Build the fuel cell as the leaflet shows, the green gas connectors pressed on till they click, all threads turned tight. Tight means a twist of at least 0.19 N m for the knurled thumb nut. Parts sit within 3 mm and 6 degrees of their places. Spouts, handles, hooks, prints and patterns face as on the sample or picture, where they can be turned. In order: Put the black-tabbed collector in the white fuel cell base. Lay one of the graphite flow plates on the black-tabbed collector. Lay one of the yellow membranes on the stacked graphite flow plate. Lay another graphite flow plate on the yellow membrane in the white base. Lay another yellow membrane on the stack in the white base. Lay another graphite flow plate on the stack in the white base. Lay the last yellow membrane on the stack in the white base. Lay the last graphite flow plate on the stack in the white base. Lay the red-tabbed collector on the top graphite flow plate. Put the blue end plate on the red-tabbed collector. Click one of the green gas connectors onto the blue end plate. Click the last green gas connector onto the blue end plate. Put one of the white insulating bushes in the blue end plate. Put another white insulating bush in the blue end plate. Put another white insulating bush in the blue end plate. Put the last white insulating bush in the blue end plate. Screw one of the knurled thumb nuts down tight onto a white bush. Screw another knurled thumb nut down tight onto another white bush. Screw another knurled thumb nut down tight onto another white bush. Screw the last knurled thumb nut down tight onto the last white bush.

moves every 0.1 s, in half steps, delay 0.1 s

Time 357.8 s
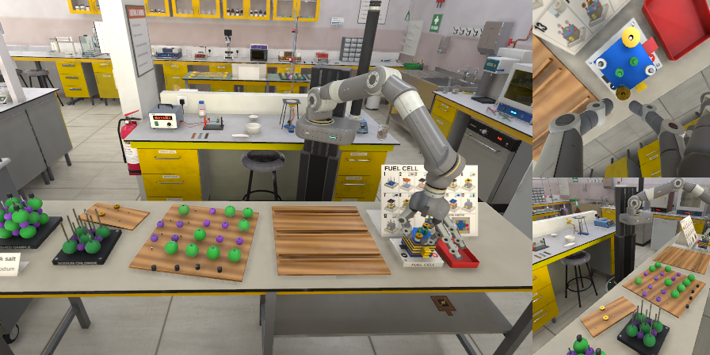C529 R637660444500600500578500438025t500474676i530625657m500522677r470624658e611551532

R522500524m500502501e521486515
R524496545
R529498551t500503500
R510498547t500506499
R477498535t500509499
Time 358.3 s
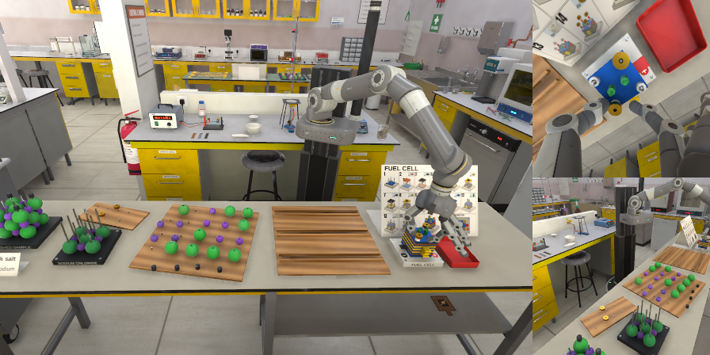C529 R643661451500600500579500438031t500469677i530625657m500524678r470624658e616550535

R454500508t500504499
R453500483t500501500
R456502472t500499500
R466502472m500490498
R507498463m500488497
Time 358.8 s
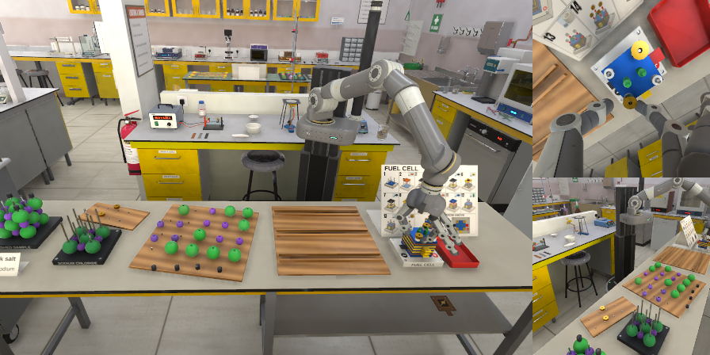C529 R633661449500600500579500438033t500475676i530625657m500531680r470624658e612546536

R553498452
R555504476m500499500
R527504515
R505496541m500502501
R500496550501498498500
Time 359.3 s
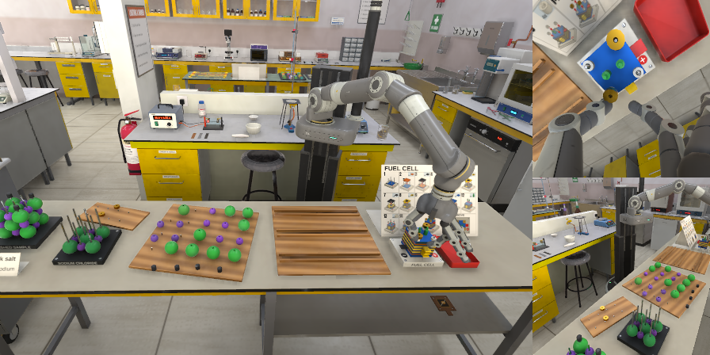C529 R639661444499600500578500438027t500472676i530625657m500523678r470624658e614555532

R503498532501472498500t500502499m500501500
R499500512500440500500t500503499
R493500500500424500500e485494497
R496498499500420500500
R499500502500420500500t500501500
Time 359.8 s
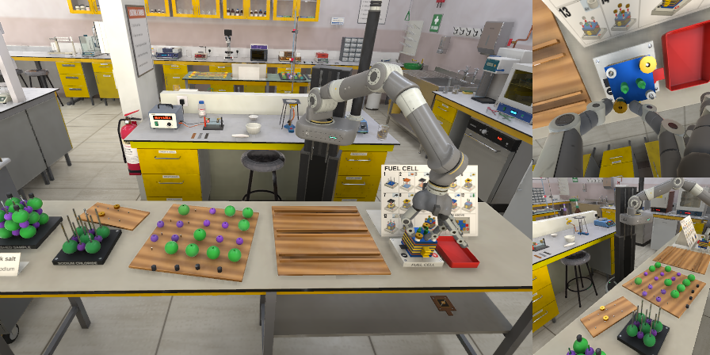C529 R639660450500600500598500480026t500474676i530625657m500524678r470624658e612548534

R499500502500422500500t500499500
R497498500500448500500
hold
R502500501500498500500
hold
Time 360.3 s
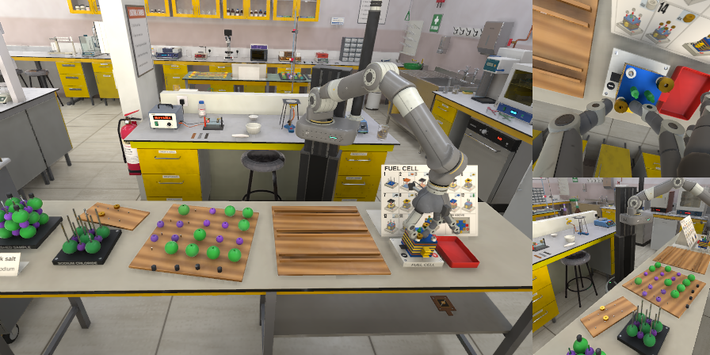C529 R639660450500600500596500527027t500473676i530625657m500524678r470624658e607547533

hold
R498500499500512500500
R498500499500528500500
R500500500500556500500
R499500502500586500500
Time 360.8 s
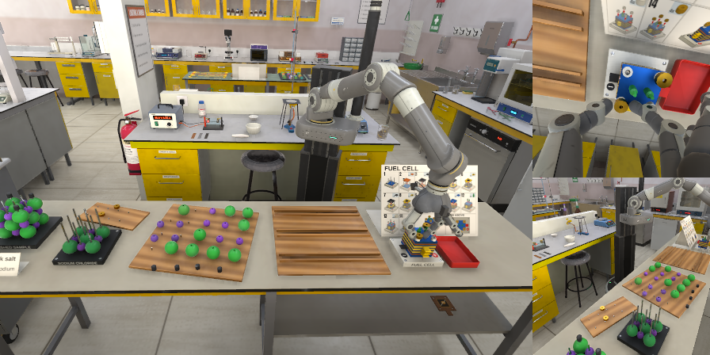C529 R639660450500600500599500511027t500473676i530625657m500524678r470624658e608547533

R500500503500602500500
R502500501500602500500
R514500501500568500500e530512510
R530498503500526500500
R512498514t500501500
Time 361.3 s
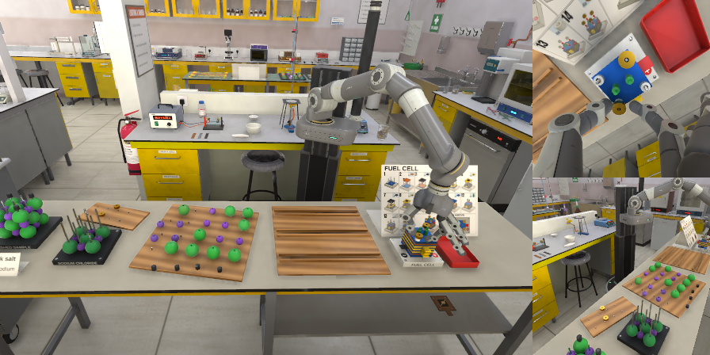C529 R641660450500600500578500438028t500472676i530625657m500524678r470624658e615549536

R478498526
R458500514
R458498489
R459500475
R459502472m500490498
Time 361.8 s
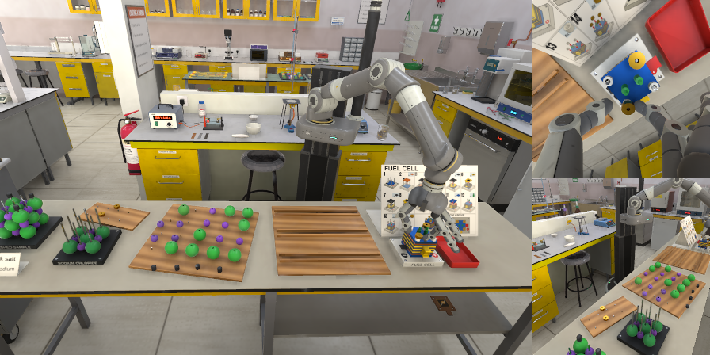C529 R636660452500600500579500438036t500474676i530625657m500533680r470624658e614545537

R493502465m500487497
R543500452m500489497
R558502466500500500500m500498499
R536502505m500502501
R521498535m500503501
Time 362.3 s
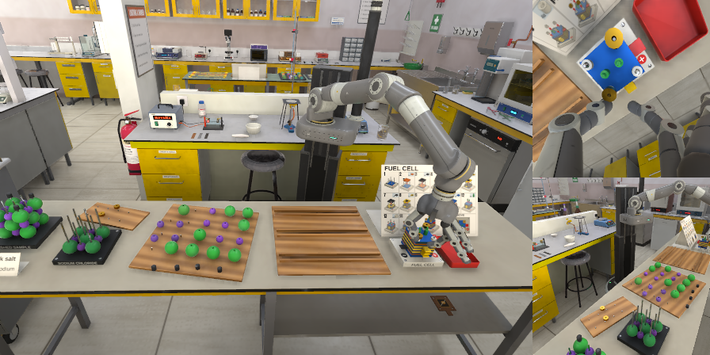C529 R640661442499600500578501438026t500472676i530625657m500521677r470624658e613556531

R529498549
R525500551
R498500546t500507498
R467498525t500507498
R454498496t500502499
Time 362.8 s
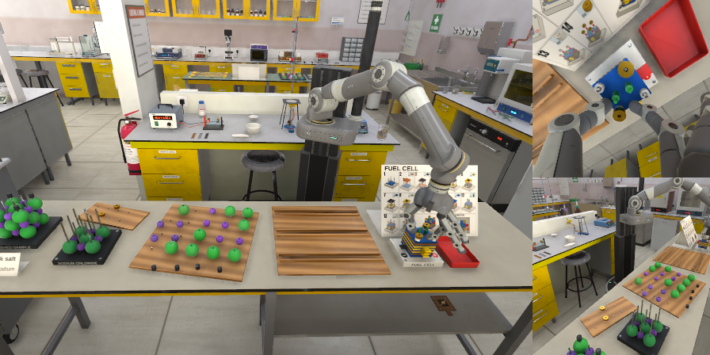C529 R641661454500600500578500438027t500473676i530625657m500524678r470624658e615546537

R458500476
R456502472
R478500469t500499501m500490498
R526500457m500489497
R558502458m500495499
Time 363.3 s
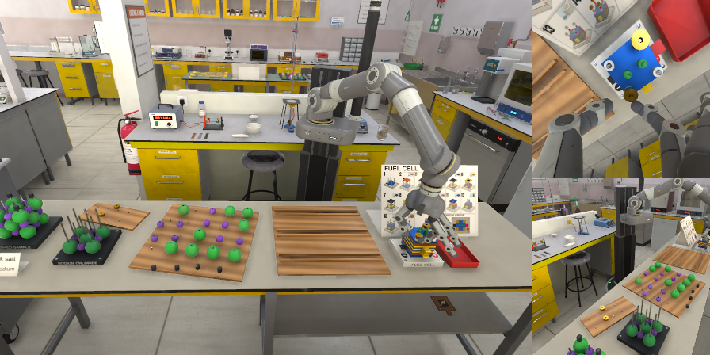C529 R633660447500600500578500438028t500474676i530625657m500525678r470624658e611548534

R546504492m500501500
R521498525m500502501e521480518
R524496548t500503499
R528500553
R507500548t500507498
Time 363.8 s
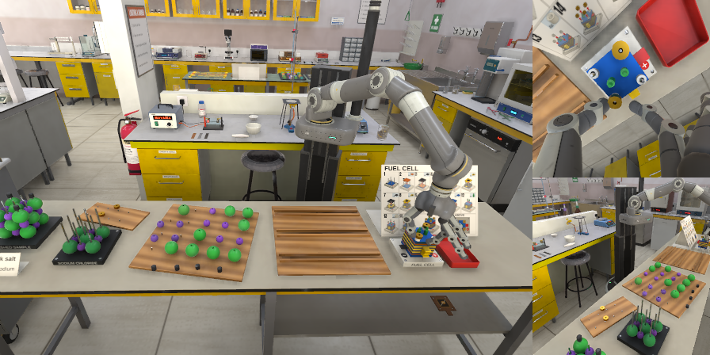C529 R641660448500600500578500438033t500468677i530625657m500524678r470624658e615552534

R472498531t500508498
R452498504t500503499
R454500481
R457502471t500499500
R470502470m500489497
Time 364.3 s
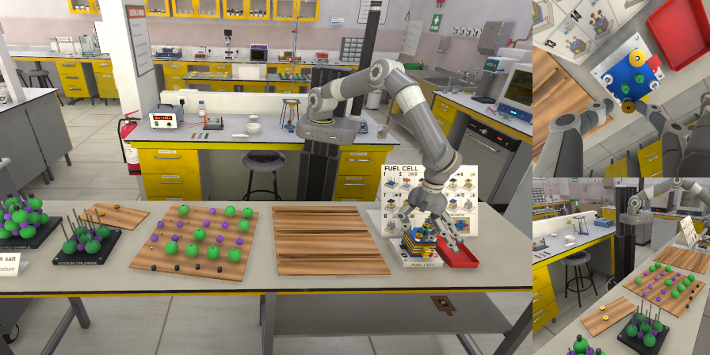C529 R636660451500600500579499438035t500475675i530625657m500533680r470624658e613545537

R513500462m500488497
R553500455m500494498
R551502481m500499500
R527500517m500502500
R521496543t500501500m500502501
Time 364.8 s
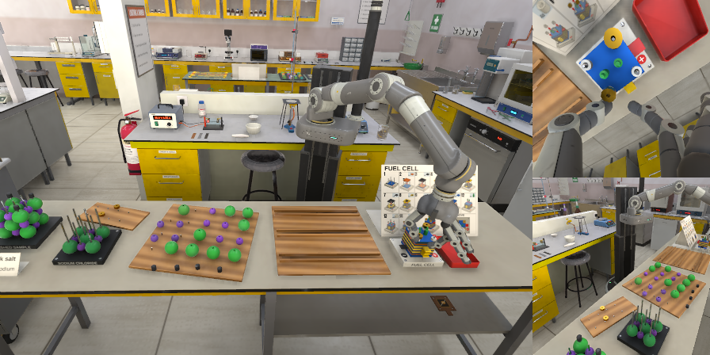C529 R640661442499600500578501438026t500473676i530625657m500522677r470624658e613556531

R530500554
R516500552
R485498541t500507499
R458498514
R453498486t500502500
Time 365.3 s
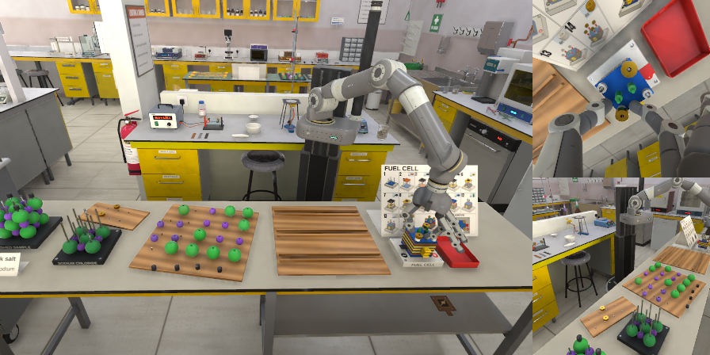C529 R640660454500600500578500438027t500473676i530625657m500524678r470624658e615545537

R457502474
R459502472t500499500m500492498
R496500465m500489497
R546498452m500490497
R557502470m500498499
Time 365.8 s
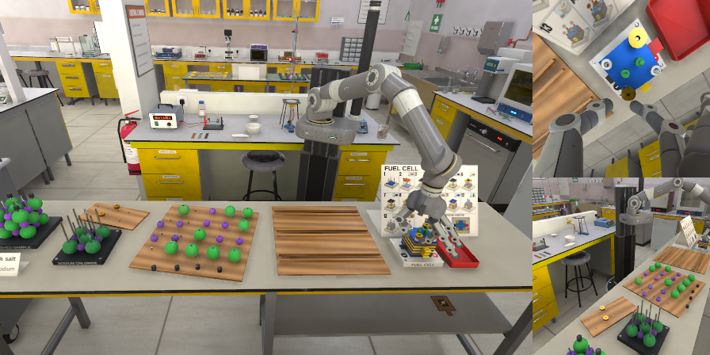C529 R635660445501600500578500438026t500474676i530625657m500523678r470624658e611549533

R534504508m500501501e523506509
R520498537
R529498551t500502500m500502501
R522500551t500504499
R494500545t500508498
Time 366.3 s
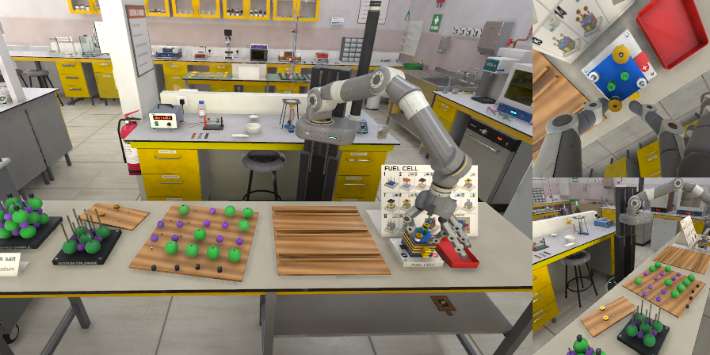C529 R642661449500600500578500438032t500468677i530625657m500524678r470624658e615552534

R462498521t500507498
R453498493t500502500
R458500476
R456502472t500499500m500493498
R484500468m500489497
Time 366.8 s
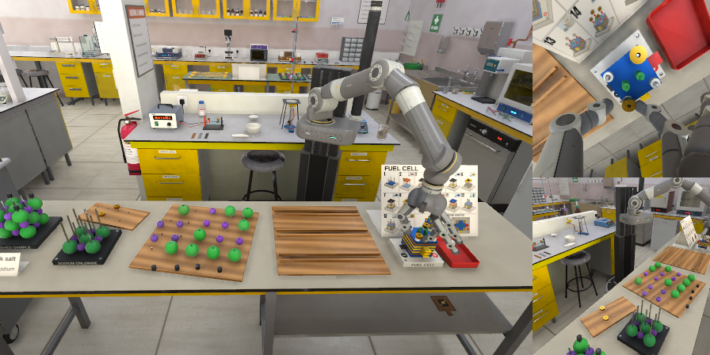C529 R635661450500600500579500438035t500474676i530625657m500533680r470624658e613545536

R535500456m500489497
R560502462m500497499
R542504496m500501500
R514498528m500502501
R503496547
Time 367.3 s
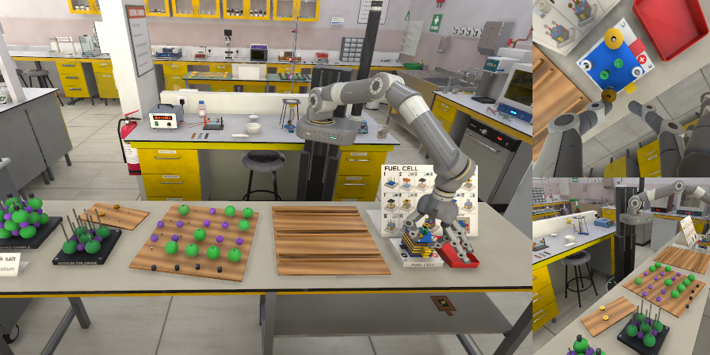C529 R639661443499600500578501438026t500473676i530625657m500523677r470624658e614556532

R502500544
R503500522t500503500
R498500506
hold
R496498499
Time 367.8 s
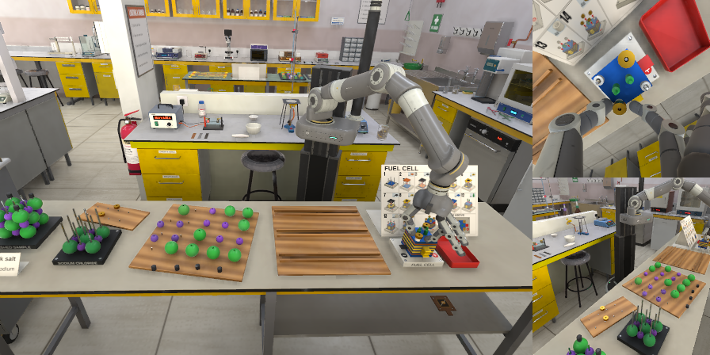C529 R640661450500600500578500438027t500474676i530625657m500524678r470624658e614548535

R504498501
R522498501
R523498509
R496498522t500502499
R469500522t500503498
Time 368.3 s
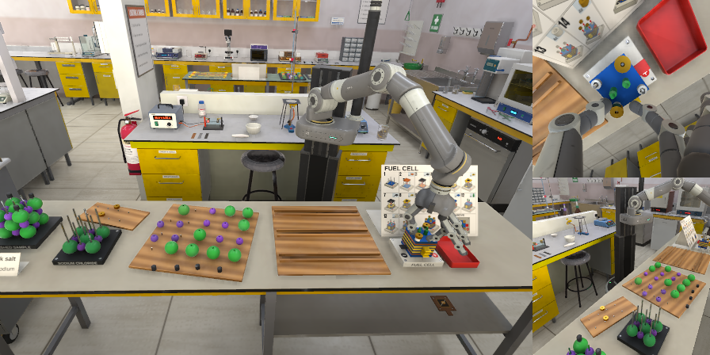C529 R642660451500600500578500438028t500472677i530625657m500524678r470624658e615549536

R456500502t500501499
R461500481
R457502474m500493498e488514486
R471502469m500489497
R517500460m500488497
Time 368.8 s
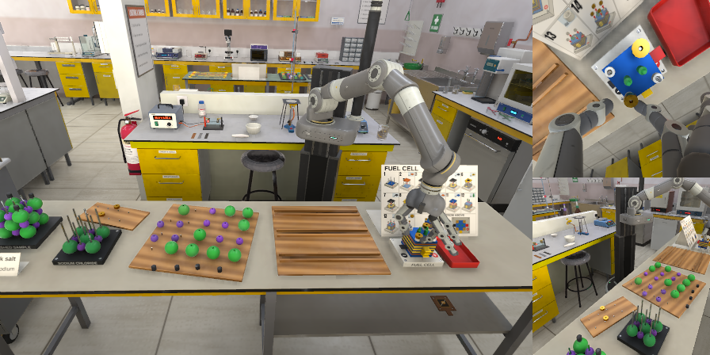C529 R633660449500600500578500438032t500474675i530625657m500530679r470624658e612546536

R556500454m500494499
R549502484m500500501
R525500521m500502501
R522496544
R528500556
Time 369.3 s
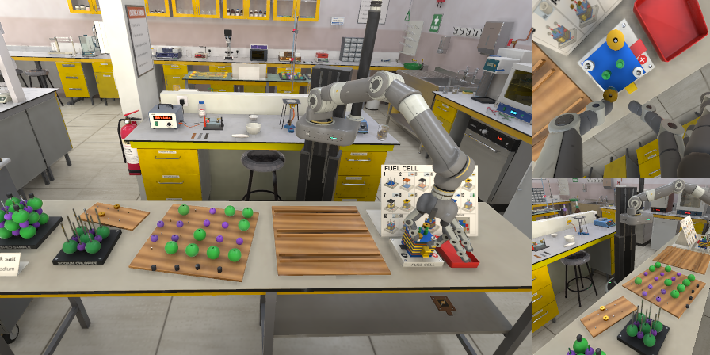C529 R639660444499600499578500438026t500473676i530625657m500523678r470624658e614555532

R515500553m500501500
R483498540t500507499
R456498510
R453498483t500501500
R456502472
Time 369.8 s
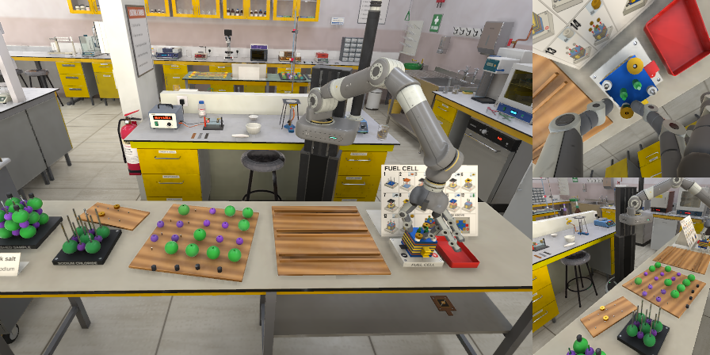C529 R638660453501600500579499438031t500474676i530625657m500529679r470624658e614545538

R461504471m500491498
R500500463m500489497
R548498451m500491497
R558502476m500498500
R533504512m500501501
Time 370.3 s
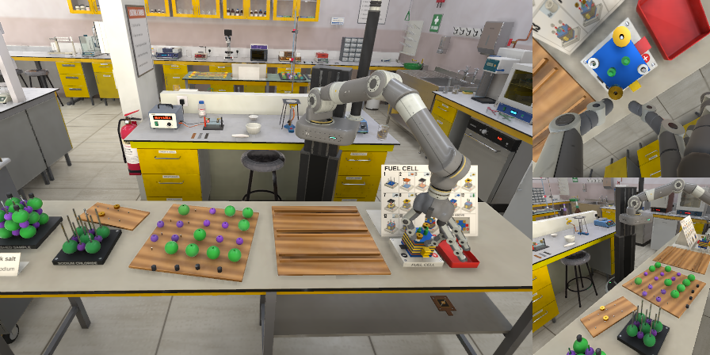C529 R639660443500600500578500438024t500474676i530625657m500522677r470624658e612554531

R519496539m500502501
R529498551
R522500554m500501500e517456530
R493500547t500507498
R460500520t500506499
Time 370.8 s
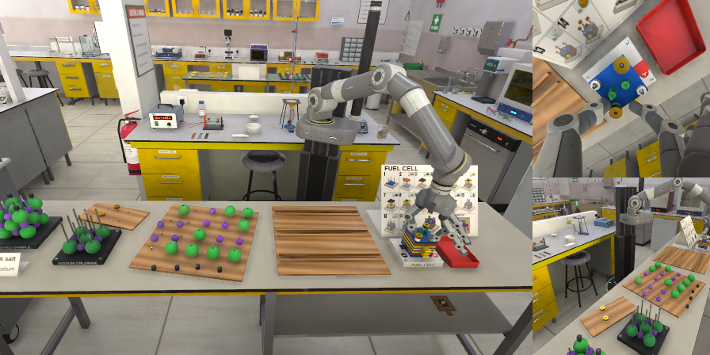C529 R643661452500600500579500438029t500471676i530625657m500523678r470624658e616549536

R453498490t500502500
R459498475
R456502472m500493498
R485502467m500489498
R534498453m500489498
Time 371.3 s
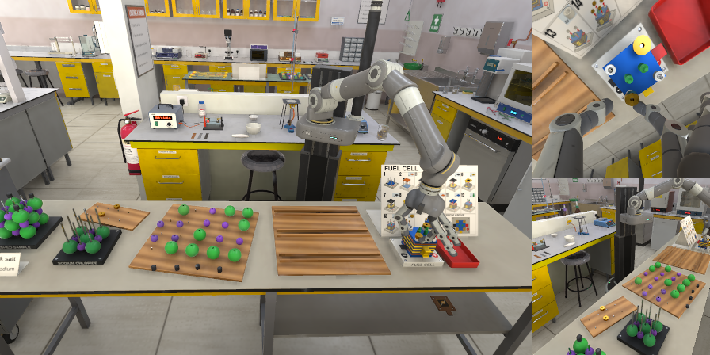C529 R632661448500600500578500438030t500474676i530625657m500528679r470624658e611546535

R559500464m500497500
R543504502m500501500
R519498531
R526498549
R528500556t500501499
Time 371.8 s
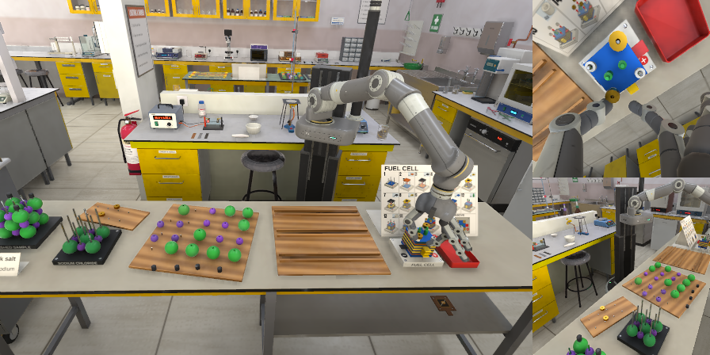C529 R639660445499600500578500438028t500471677i530625657m500523678r470624658e614554532

R503500550
R469498529t500506498
R454498498t500502499
R457498478t500501500
R454502471
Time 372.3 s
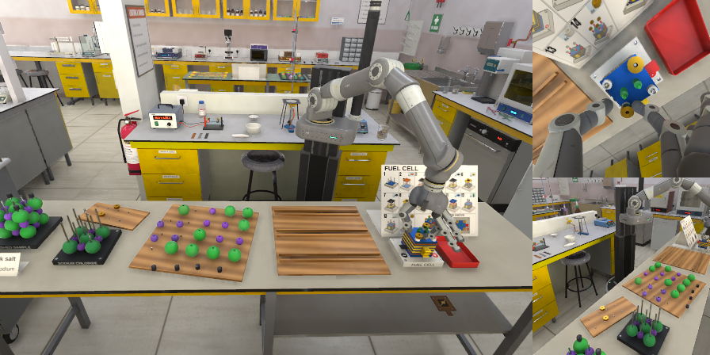C529 R638660453501600500579499438033t500474675i530625657m500531679r470624658e613545537

R474502468m500490498
R519500457m500488497
R556500457m500495499
R550504490m500499500
R523500522m500502500e521486518
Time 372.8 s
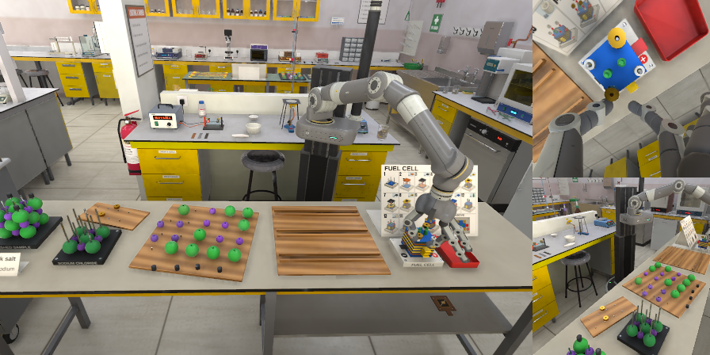C529 R640661442500600500578500438025t500473676i530625657m500522677r470624658e612556531

R524496545
R528500556m500501500
R512498554
R478498536t500507498
R454500506
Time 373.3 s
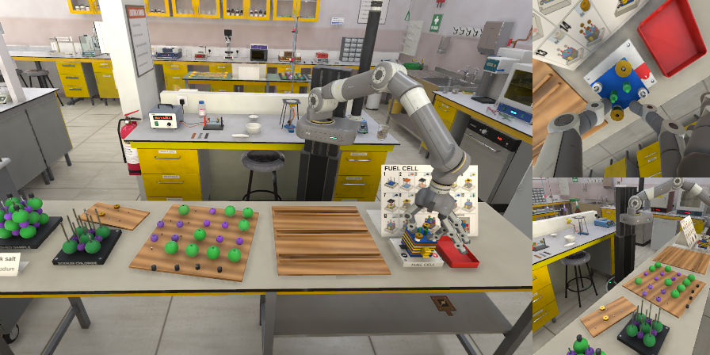C529 R642660453500600500579500438028t500472676i530625657m500524678r470624658e616548537

R454500481t500501500
R456502472
R466502472m500491498
R506498462m500489498
R553498452m500492498
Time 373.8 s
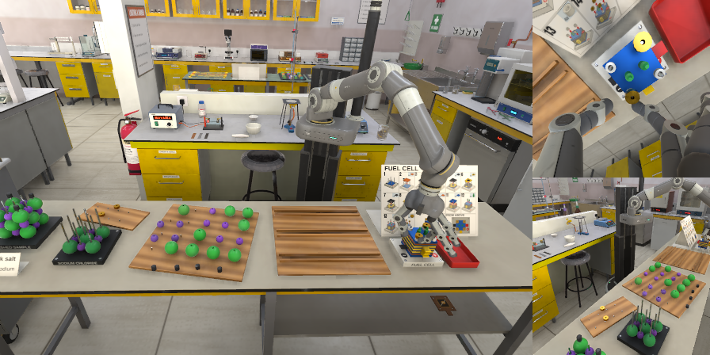C529 R632660448500600500578500438028t500474676i530625657m500526678r470624658e611547535

R554504478m500499500
R528504516
R505496541m500502501
R500498550501498498500
R502496534500472500500
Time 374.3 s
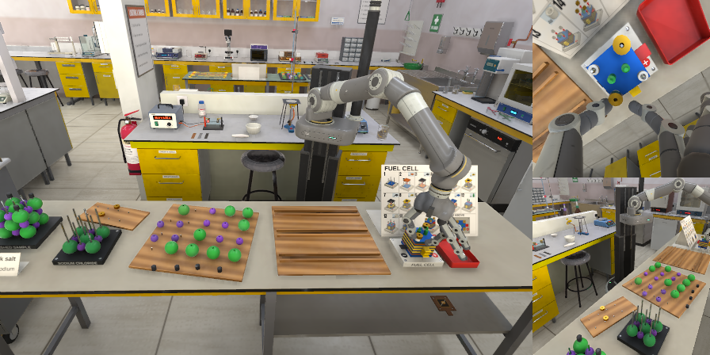C529 R639661447500600500579500438027t500472676i530625657m500523678r470624658e614553533

R500498513500440500500
R494500501500424500500t500502499
R493500500500420500500
R497498500500420500500e484498491
R500498500500422500500
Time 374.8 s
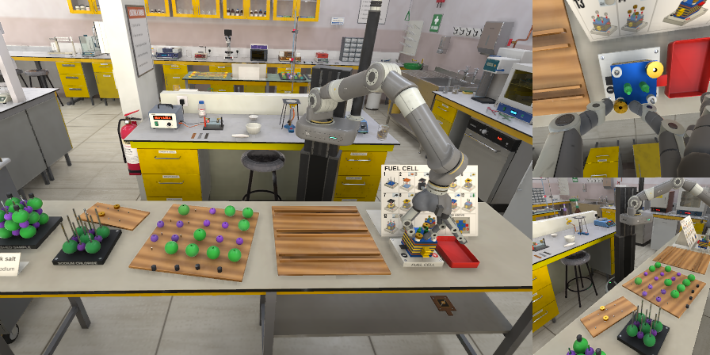C529 R639660450500600500600500496026t500474676i530625657m500523678r470624658e610547534

R498500499500448500500t500499500
hold
R500500500500498500500
hold
hold
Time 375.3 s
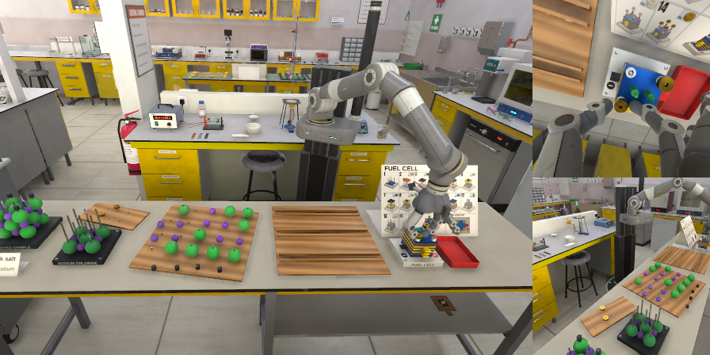C529 R639660450500600499596500527027t500474676i530625657m500523678r470624658e607547533

R499500502500512500500
R499500502500526500500
R500500500500556500500
R500500500500588500500
R502500501501602498500
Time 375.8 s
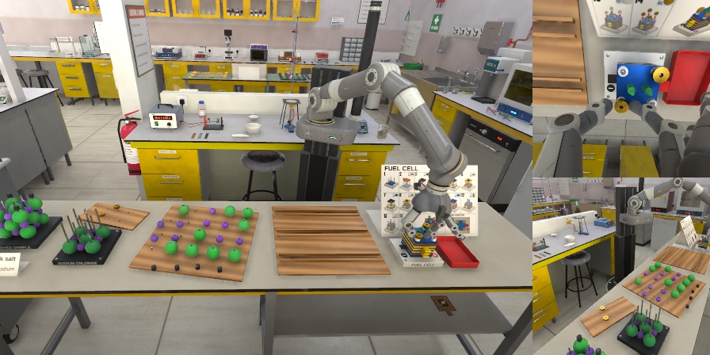C529 R639660450500600500600500494027t500473676i530625657m500523678r470624658e609547533

R502500501500602500500
R514500501500568500500
R530498503500524500500
R509498514t500501500
R477498528e499466519
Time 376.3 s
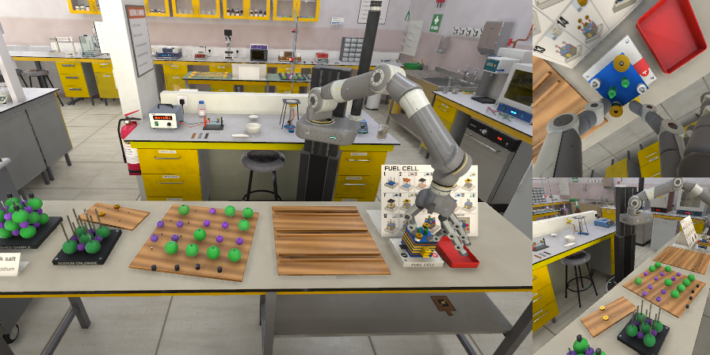C529 R642660451500600500578500437030t500470676i530625657m500524678r470624658e615549535

R459498515t500503500
R461498489
R459502472
R457504471m500491498
R492500467m500488497
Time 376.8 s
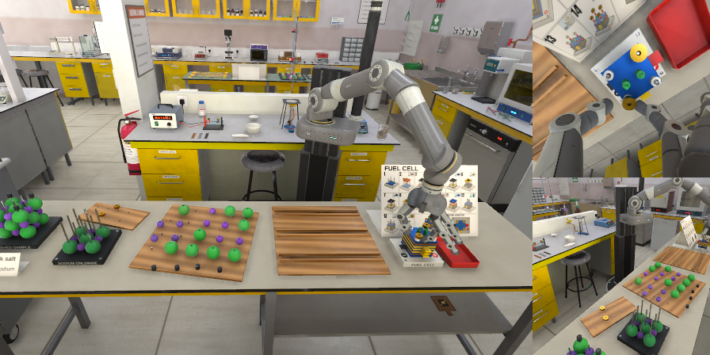C529 R634660450500600500579500438035t500474676i530625657m500532680r470624658e612546536

R544498453m500490497
R558502466m500498499
R535504503m500502501
R522498534m500503501
R529498549
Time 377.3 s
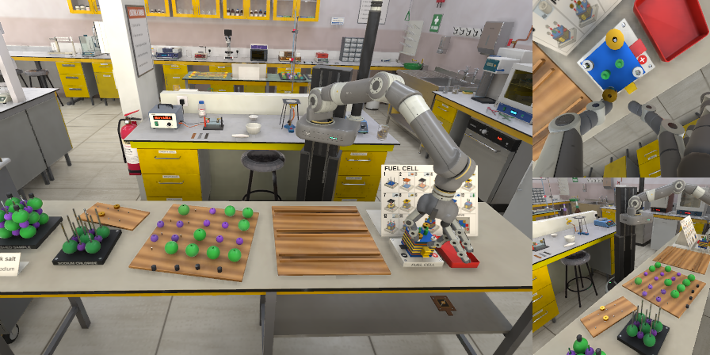C529 R639660443499600500579501438026t500473676i530625657m500523678r470624658e614556532

R525500553t500502499
R497500548t500507498
R467498525t500507498
R454498496t500502499
R458500476
